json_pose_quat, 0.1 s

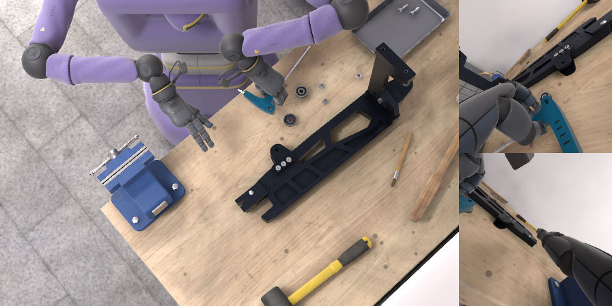R 541 69 64, 29 22 -93, 76 54 36, 27, tips 51 88 63, 26 131 84, 7 131 84. L 440 269 56, -5 6 -100, -47 -88 -3, 11, tips 17 -24 105, 26 -51 106, 7 -51 106. Camera 1175 323 1672, -33 -9 -94, -4 100 -8
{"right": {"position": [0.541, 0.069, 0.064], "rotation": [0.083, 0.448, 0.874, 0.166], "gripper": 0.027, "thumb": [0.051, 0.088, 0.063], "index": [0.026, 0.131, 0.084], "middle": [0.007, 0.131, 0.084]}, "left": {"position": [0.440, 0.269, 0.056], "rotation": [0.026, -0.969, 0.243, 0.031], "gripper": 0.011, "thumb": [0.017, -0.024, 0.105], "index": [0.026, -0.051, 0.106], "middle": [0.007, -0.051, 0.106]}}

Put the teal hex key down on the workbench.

{"right": {"position": [0.542, 0.069, 0.064], "thumb": [0.051, 0.089, 0.063]}, "left": {"position": [0.453, 0.253, 0.041], "rotation": [0.018, -0.972, 0.231, 0.030], "gripper": 0.000, "thumb": [0.021, -0.061, 0.086], "index": [0.026, -0.027, 0.092], "middle": [0.007, -0.035, 0.097]}}
